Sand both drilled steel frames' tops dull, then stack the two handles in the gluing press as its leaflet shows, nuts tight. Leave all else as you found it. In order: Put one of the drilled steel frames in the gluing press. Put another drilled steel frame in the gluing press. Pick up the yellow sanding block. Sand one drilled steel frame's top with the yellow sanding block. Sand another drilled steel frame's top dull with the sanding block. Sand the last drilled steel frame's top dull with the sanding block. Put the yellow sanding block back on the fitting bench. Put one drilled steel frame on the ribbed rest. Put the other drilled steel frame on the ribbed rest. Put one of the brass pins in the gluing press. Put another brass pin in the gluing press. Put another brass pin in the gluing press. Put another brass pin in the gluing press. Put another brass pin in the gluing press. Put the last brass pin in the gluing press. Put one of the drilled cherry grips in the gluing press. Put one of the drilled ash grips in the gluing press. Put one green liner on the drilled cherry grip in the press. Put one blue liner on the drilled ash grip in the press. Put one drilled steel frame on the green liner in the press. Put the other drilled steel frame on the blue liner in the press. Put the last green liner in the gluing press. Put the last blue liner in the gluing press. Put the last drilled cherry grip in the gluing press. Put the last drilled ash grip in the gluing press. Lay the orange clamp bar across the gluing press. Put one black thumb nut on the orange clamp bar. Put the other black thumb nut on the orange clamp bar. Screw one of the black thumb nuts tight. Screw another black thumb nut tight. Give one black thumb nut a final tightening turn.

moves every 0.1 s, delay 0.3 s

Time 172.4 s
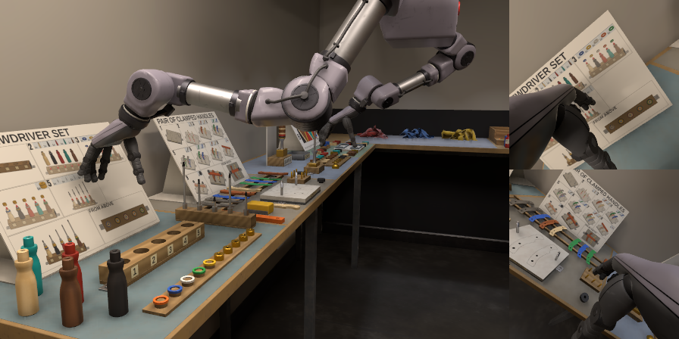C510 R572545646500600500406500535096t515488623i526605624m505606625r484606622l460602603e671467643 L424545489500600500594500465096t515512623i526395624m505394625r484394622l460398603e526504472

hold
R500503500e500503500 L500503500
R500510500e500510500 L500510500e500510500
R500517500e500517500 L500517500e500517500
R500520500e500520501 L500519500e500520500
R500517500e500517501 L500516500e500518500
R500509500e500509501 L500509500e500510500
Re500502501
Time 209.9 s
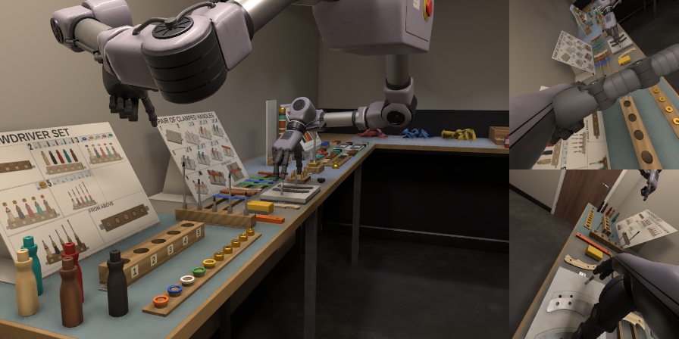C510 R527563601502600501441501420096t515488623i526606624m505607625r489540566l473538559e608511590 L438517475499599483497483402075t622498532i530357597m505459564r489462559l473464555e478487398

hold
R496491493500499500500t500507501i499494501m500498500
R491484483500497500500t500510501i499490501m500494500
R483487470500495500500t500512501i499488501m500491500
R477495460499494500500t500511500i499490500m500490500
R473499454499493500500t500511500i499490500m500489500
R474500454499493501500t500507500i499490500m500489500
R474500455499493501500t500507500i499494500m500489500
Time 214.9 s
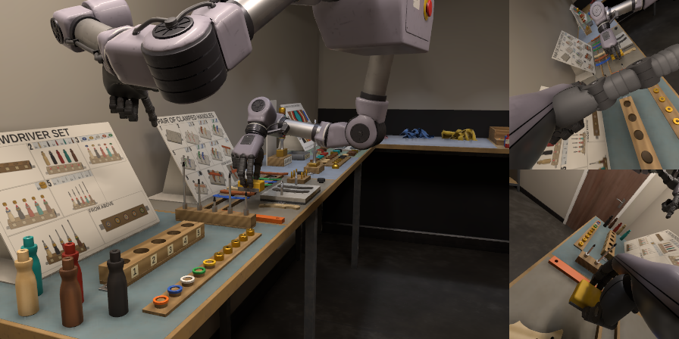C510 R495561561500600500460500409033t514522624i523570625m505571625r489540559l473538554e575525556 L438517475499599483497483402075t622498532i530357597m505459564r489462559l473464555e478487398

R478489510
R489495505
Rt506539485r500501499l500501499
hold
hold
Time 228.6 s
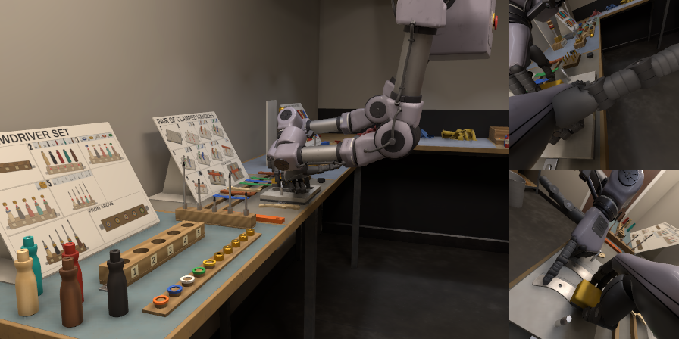C510 R525572616499600500464500407033t513522624i523570625m505570625r488543556l472540551e605515617 L541582587526596492502491400077t622499532i531354593m505459564r489462559l473464555e585525515

R532506487
R500506499
R472506512
R495506503
R532506487
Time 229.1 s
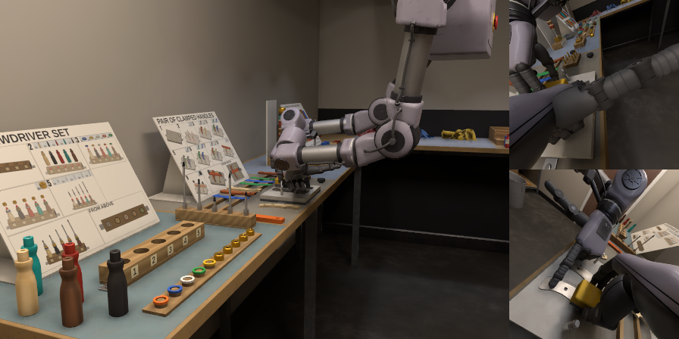C510 R527572615500600500464500407033t513522624i523570625m505570625r488543556l472540551e606516616 L541582587526596492502491400077t622499532i531353592m505459564r489462559l473464555e585525515

R519506492
R480506508
R480506509
R517506494
R536506486
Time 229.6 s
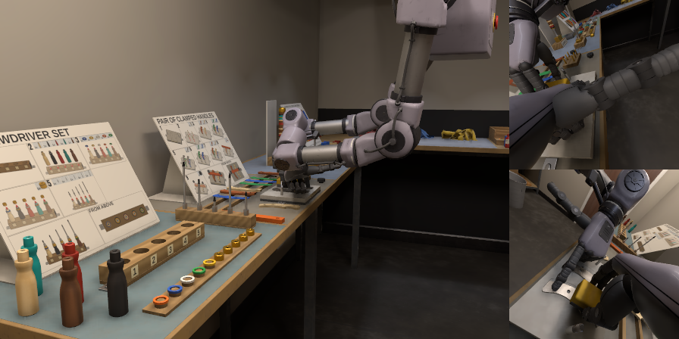C510 R526572615500600500464500407033t513521624i523570625m505570625r488543556l472540551e606515616 L541582587526596492502491400077t622499532i531353592m505459564r489462559l473464555e585525515

R513506495
R490506504
R488506505
hold
hold
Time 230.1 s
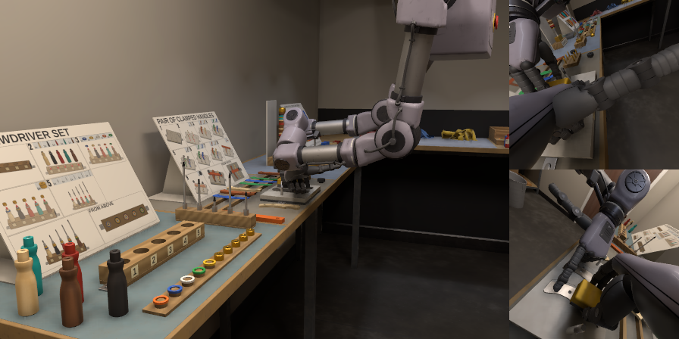C510 R527572615500600500464500407033t514521624i523570625m505570625r488543556l472540551e607516616 L541582587526596492502491400077t622499532i531353592m505459564r489462559l473464555e585525515

Rt504539485
R496506502
R484507507
R490507505
R521507492
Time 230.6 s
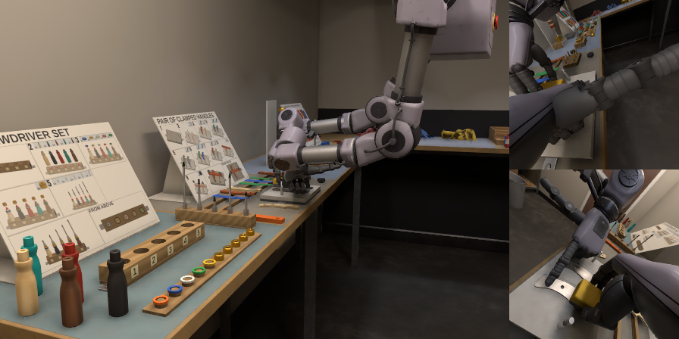C510 R523572617500600500464500407033t514521624i523570625m505570625r488543556l472540551e603513618 L541582587526596492502491400077t622499532i531353592m505459564r489462559l473464555e585525515

R535507486
R506507498
R474507511
R492507504
R530507488
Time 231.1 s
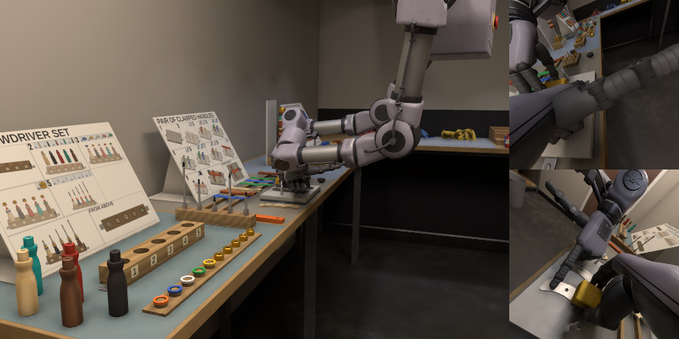C510 R526572615499600500464500407033t511521624i522569625m505570625r488543556l472540551e606515616 L541582587526596492502491400077t622499532i531353592m505459564r489462559l473464555e585525515

R524507490
R484507507
R476506510
R513507496
R532507487
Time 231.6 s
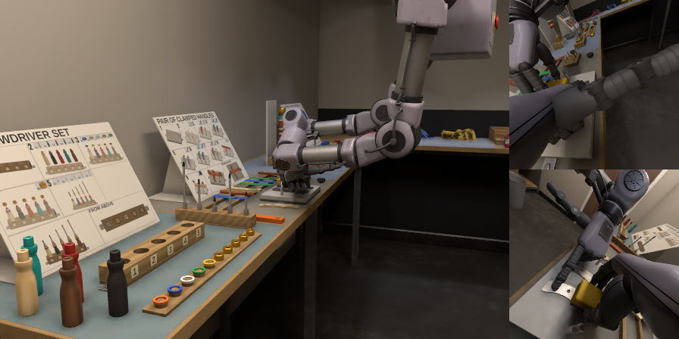C510 R525572616500600500464500407033t512521624i522569625m505570625r488543556l472540551e606516616 L541582587526596492502491400077t622499532i531353592m505459564r489462559l473464555e585525515

R505507498
R474507511
R493506504
R531507488
R523507490
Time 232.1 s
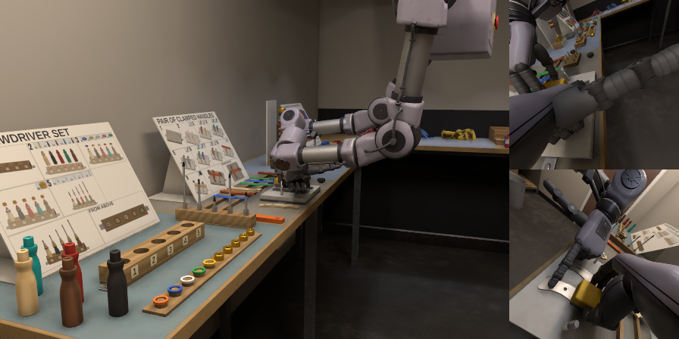C510 R523572617500600500464500407033t513521624i522569625m505570625r488543556l472540551e605514617 L541582587526596492502491400077t622499532i531353592m505459564r489462559l473464555e585525515

R483507507
R477506510
R514506495
R532506487
R503507499
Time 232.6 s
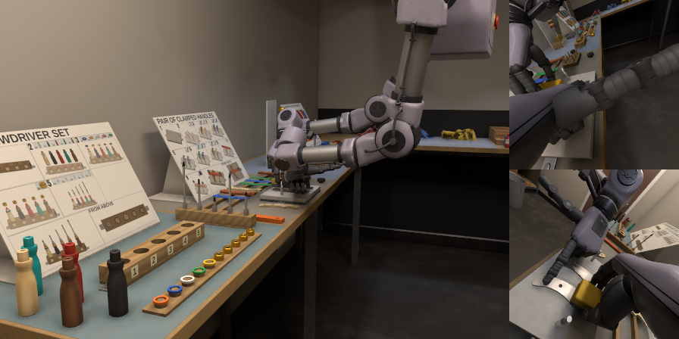C510 R520572618500600500464500407033t513521624i522569625m505570625r488543556l472540551e602513618 L541582587526596492502491400077t622499532i531353592m505459564r489462559l473464555e585525515

R473507512
R492506504
R530506488
R523507490
R483507507
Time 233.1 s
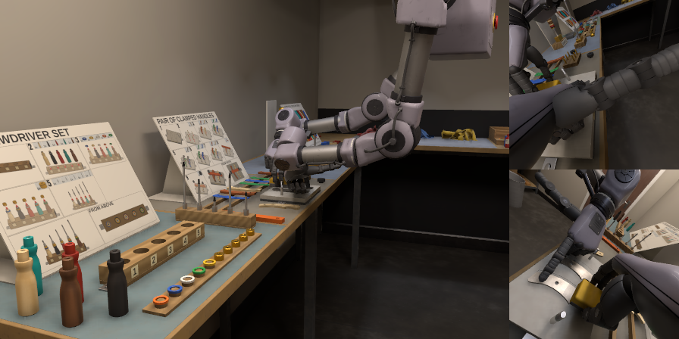C510 R519572618500600500464500407033t513521624i522569625m505570625r488543556l472540551e600511619 L541582587526596492502491400077t622499532i531354593m505459564r489462559l473464555e585525515

R477506510
R513506496
R533506487
R504507498
R473507511
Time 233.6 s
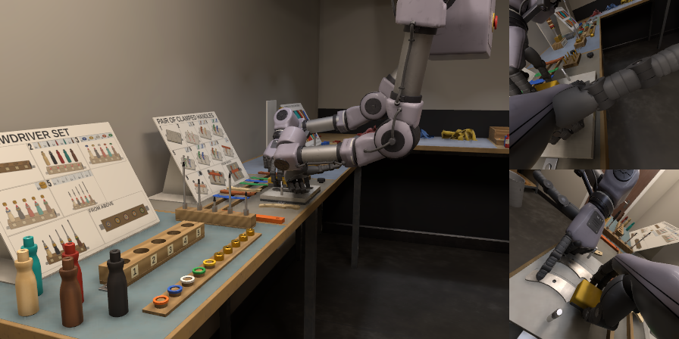C510 R520572618500600500464500407033t512521624i522569625m505570625r488543556l472540551e599511620 L541582587526596492502491400077t622499532i531354593m505459564r489462559l473464555e585525514

R493506504
R530506489
R523507491
R484507506
R477506510
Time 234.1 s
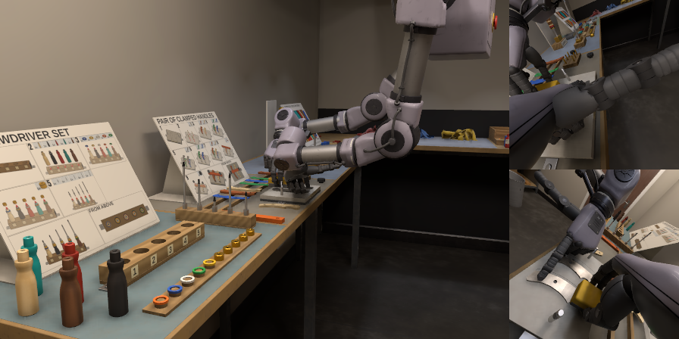C510 R522572617499600500464500407033t512521624i522569625m505570625r488543556l472540551e600511619 L541582587526596492502491400077t622499532i531354593m505459564r489462559l473464555e585525514

R513506495
R532506487
R504507498
R474506512
R492506504
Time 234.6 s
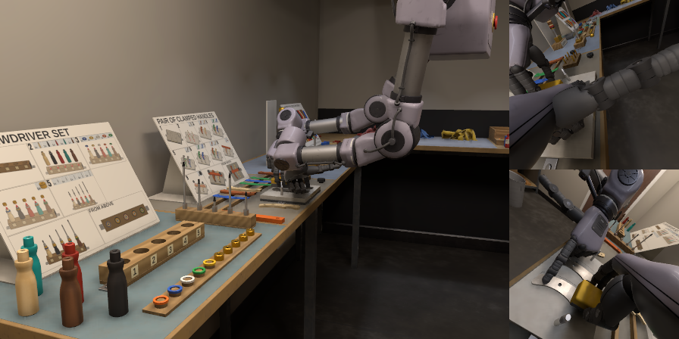C510 R525572616499600500464500407033t511521624i522569625m505570625r488543556l472540551e602513618 L541582587526596492502491400077t622499532i531354593m505459564r489462559l473464555e585525515

R529506489
R522507491
R483507507
R477506510
R513506495
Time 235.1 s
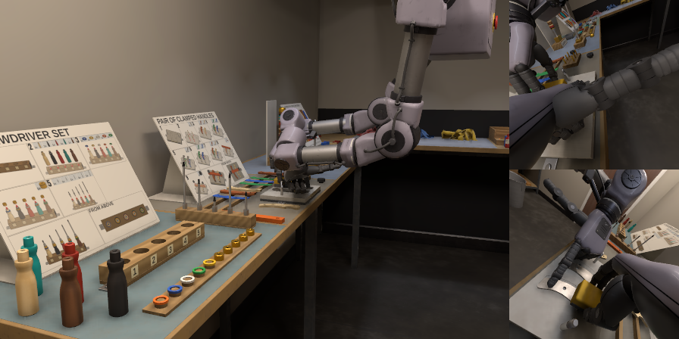C510 R527572615499600500464500407033t511521624i522569625m505570625r488543556l472540551e605515617 L541582587526596492502491400077t622499532i531354593m505459564r489462559l473464555e585525515

R532506487
R505506498
R474506512
R492506504
R530506488
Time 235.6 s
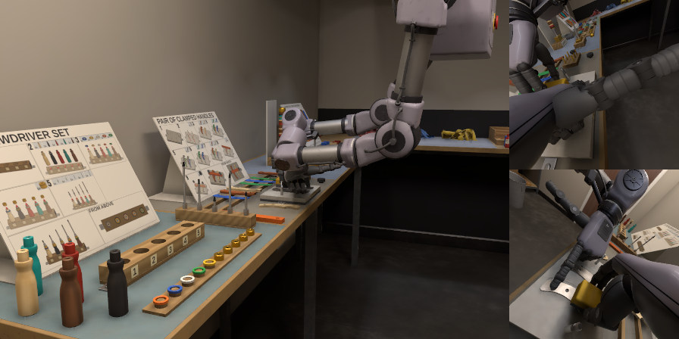C510 R526572615499600500464500407033t511521624i522569625m505570625r488543556l472540551e606516616 L541582587526596492502491400077t622499532i531353592m505459564r489462559l473464555e585525515

R522506491
R483507507
R477506510
R513506495
R532506487
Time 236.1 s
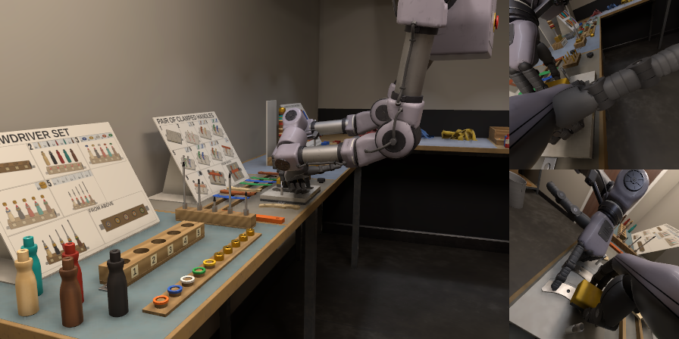C510 R525572616500600500464499407033t512521624i522569625m505570625r488543556l472540551e606516616 L541582587526596492502491400077t622499532i531353592m505459564r489462559l473464555e585525515

R504506499
R474506512
R492506504
R530506488
R523506490
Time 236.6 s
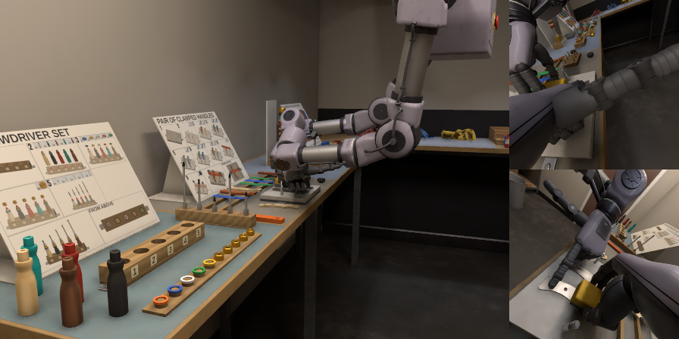C510 R523572617500600500464500407033t512521624i522569625m505570625r488543556l472540551e605515617 L541582587526596492503491400077t622499532i531353592m505459564r489462559l473464555e585525515

R484507507
R477506510
R513506496
R532506487
R504506498
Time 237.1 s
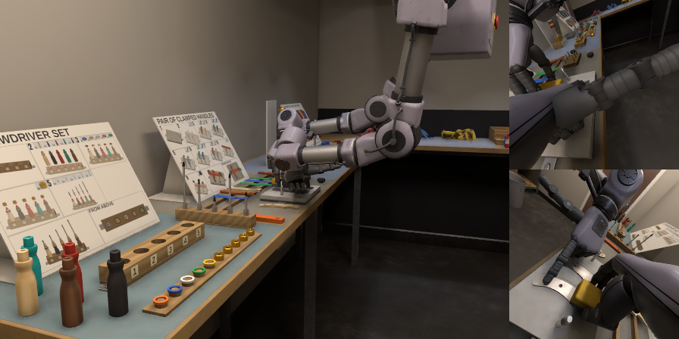C510 R520572618499600500464500407033t513521624i522569625m505570625r488543556l472540551e602513618 L541582587526596492502491400077t622499532i531353592m505459564r489462559l473464555e585525515

R474506511
R493506504
R530506488
R523506490
R483506507
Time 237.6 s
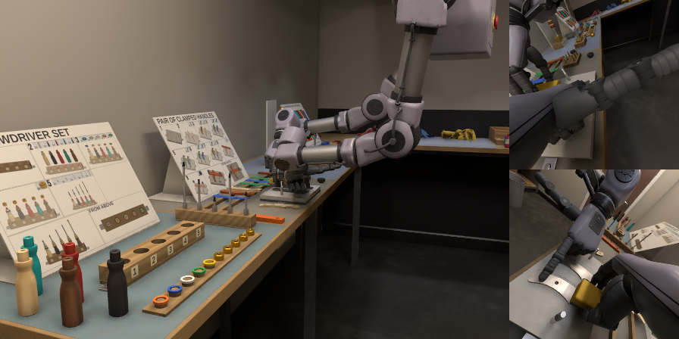C510 R519572618500600500464500407033t512521624i522569625m505570625r488543556l472540551e600511619 L541582587526596492502491400077t622499532i531354593m505459564r489462559l473464555e585525515

R477506510
R512506496
R536506485
R516506493
R491506504
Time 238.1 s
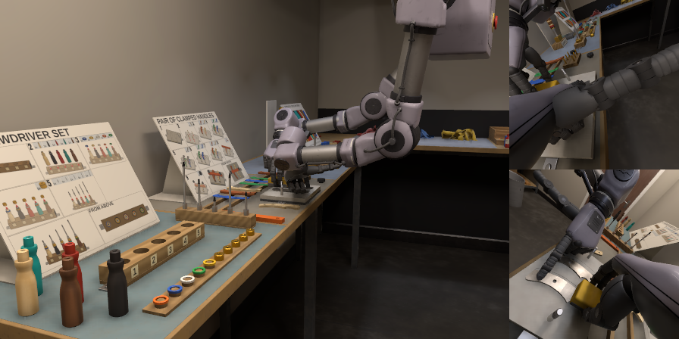C510 R520572618500600500464500407033t512521624i522569625m505570625r488543556l472540551e599511620 L541582587526596492502491400077t622499532i531354593m505459564r489462559l473464555e585525515

R488506506
R497506502
hold
hold
R489506505
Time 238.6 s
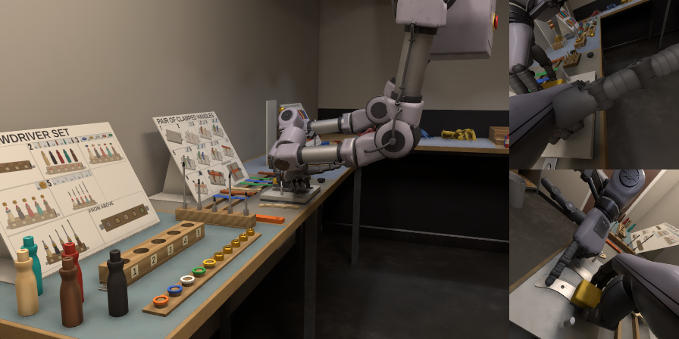C510 R524572617500600500464500407033t512521624i522569625m505570625r488543556l472540551e603514618 L541582587526596492502491400077t622499532i531354593m505459564r489462559l473464555e585525515

R482507508
R505507498
R535507486
R521507491
R481507508
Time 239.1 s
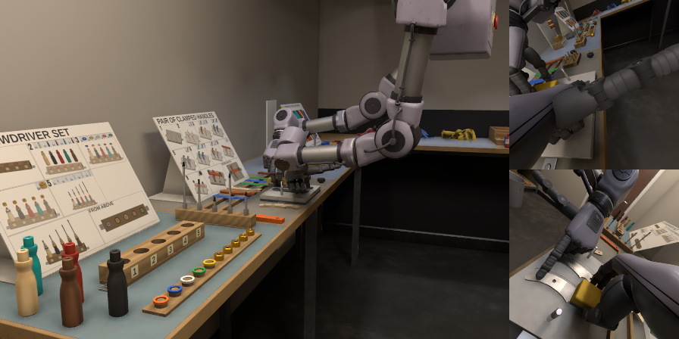C510 R519572619500600500464500407033t513521624i522569625m505570625r488543556l472540551e599510620 L541582587526596492502491400077t622499532i531354593m505459564r489462559l473464555e585525515

R480507509
R517507494
R532507487
R500507500
R474507512
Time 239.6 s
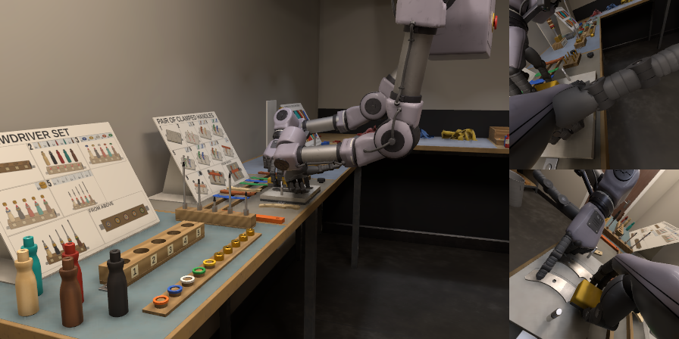C510 R520572618499600500464500407033t512521624i522569625m505570625r488543556l472540551e599511620 L541582587526596492502491400077t622499532i531354593m505459564r489462559l473464555e585525515

R496507503
R532507487
R520507491
R481507508
R480507509
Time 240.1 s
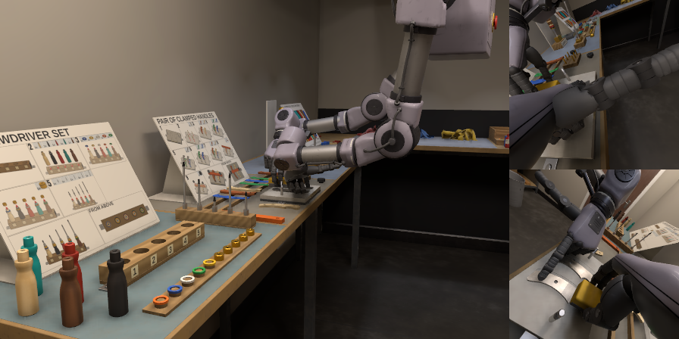C510 R522572617499600500464500407033t511521624i522569625m505570625r488543556l472540551e600511619 L541582587526596492502491400077t622499532i531354593m505459564r489462559l473464555e585525514

R518507494
R532507487
R500507500
R473507511
R496507503
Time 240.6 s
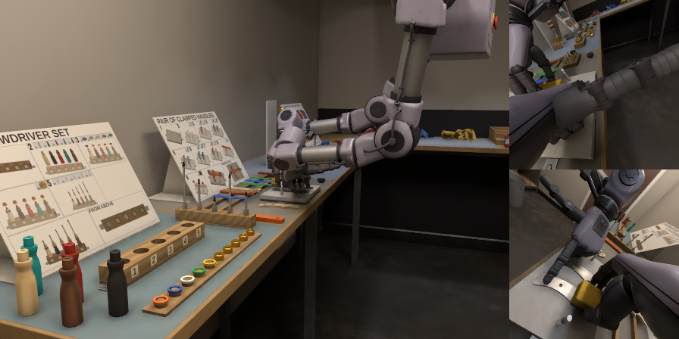C510 R525572616499600500464500407033t511521624i522569625m505570625r488543556l472540551e603513618 L541582587526596492502491400077t622499532i531354593m505459564r489462559l473464555e585525515

R532507487
R520507492
R480507508
R479507509
R518507493
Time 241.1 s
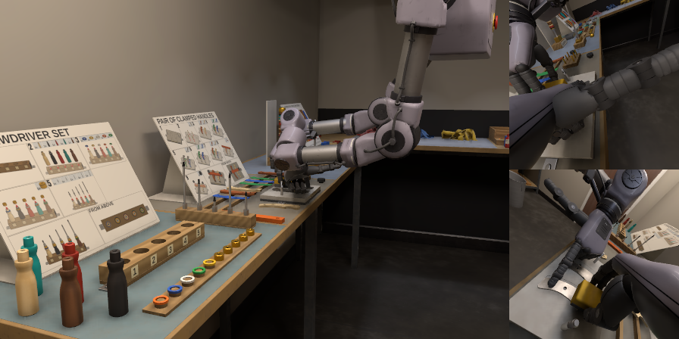C510 R527572615499600500464500407033t511521624i522569625m505570625r488543556l472540551e605515617 L541582587526596492502491400077t622499532i531354593m505459564r489462559l473464555e585525515

R532507487
R501507500
R474507512
R497507502
R532507487
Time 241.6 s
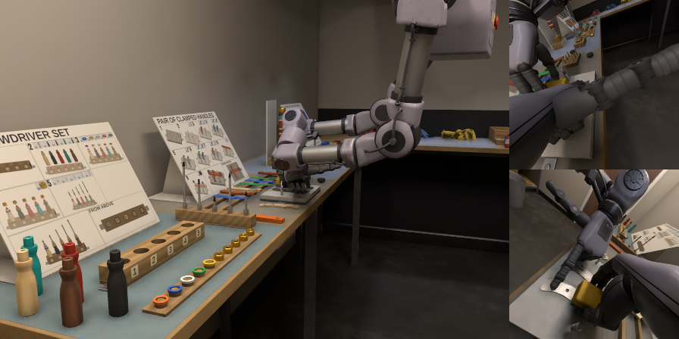C510 R526572615499600500464500407033t511521624i522569625m505570625r488543556l472540551e606516616 L541582587526596492502491400077t622499532i531353592m505459564r489462559l473464555e585525515

R519507492
R480507509
R479507509
R517507494
R532507487
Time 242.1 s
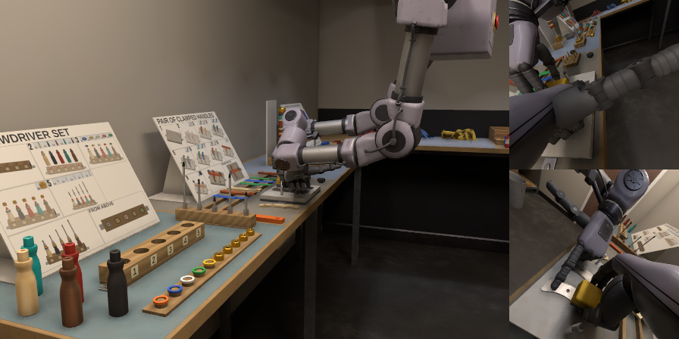C510 R525572616499600500464499407033t512521624i522569625m505570625r488543556l472540551e606515616 L541582587526596492502491400077t622499532i531353592m505459564r489462559l473464555e585525515

R501507500
R474507511
R496506502
R532507487
R520507492
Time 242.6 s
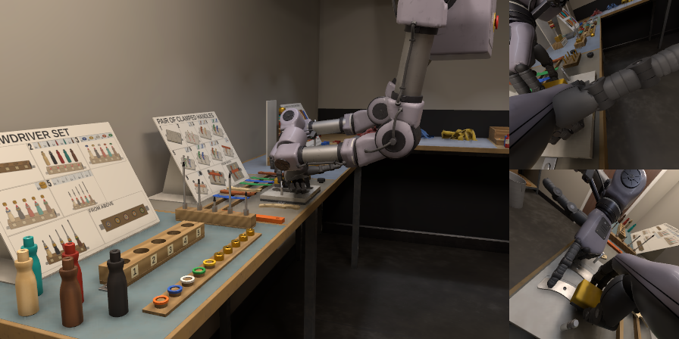C510 R522572617499600500464500407033t512521624i522569625m505570625r488543556l472540551e604514617 L541582587526596492503491400077t622499532i531353592m505459564r489462559l473464555e585525515

R481507508
R479507509
R517507494
R532507487
R502507499
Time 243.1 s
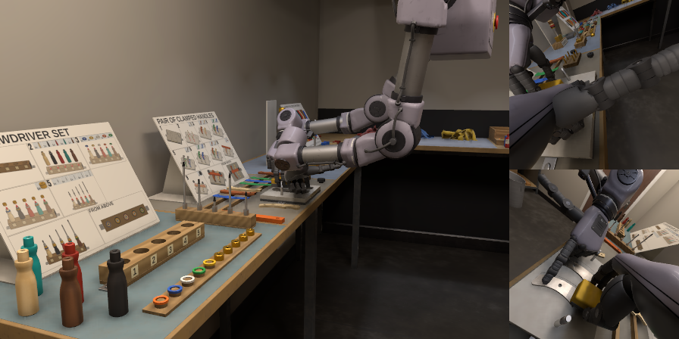C510 R520572618499600500464500407033t512521624i522569625m505570625r488543556l472540551e602513618 L541582587526596492502491400077t622499532i531353592m505459564r489462559l473464555e585525515

R474506512
R496506503
R531507488
R519507492
R481507508
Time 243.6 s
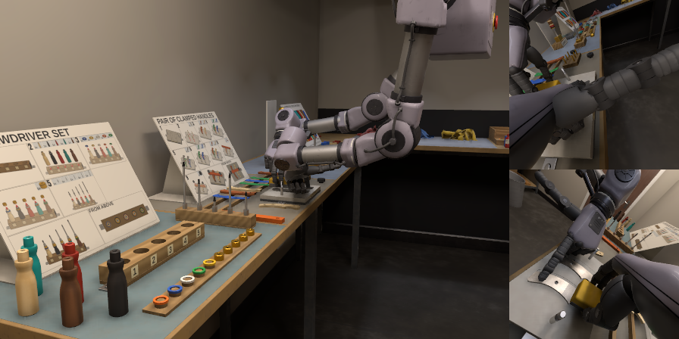C510 R519572618500600500464500407033t512521624i522569625m505570625r488543556l472540551e600511619 L541582587526596492502491400077t622499532i531354593m505459564r489462559l473464555e585525515

R480506509
R517506494
R531507487
R500507500
R474506511
